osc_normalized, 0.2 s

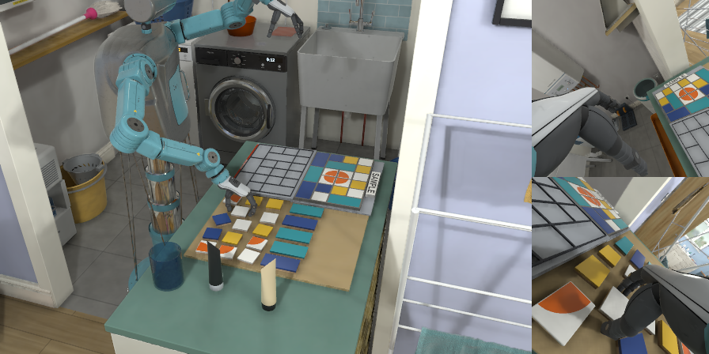R 390 -437 23, 0 0 -100, 97 -24 0, 63, tips 15 8 124, 21 86 126, 4 86 125. L 537 63 497, 0 0 -100, -100 0 0, 96, tips 15 12 123, 21 -106 124, 4 -106 125. Base. Camera 550 -1942 1084, -4 85 -52, 100 4 -1

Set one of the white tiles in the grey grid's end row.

[-0.003, -0.006, 0.008, 0.000, 0.000, 0.000, -0.32, 0.000, 0.000, 0.000, 0.000, 0.000, 0.000, 0.000, 0.000, 0.000, 0.000, 0.000, 0.000, 0.000, 0.000, 0.000, -1.00, 0.000, 0.000, 0.000, 0.000, 0.000, 0.000, 0.000, 0.000, 0.000, 0.000, 0.000, 0.000]
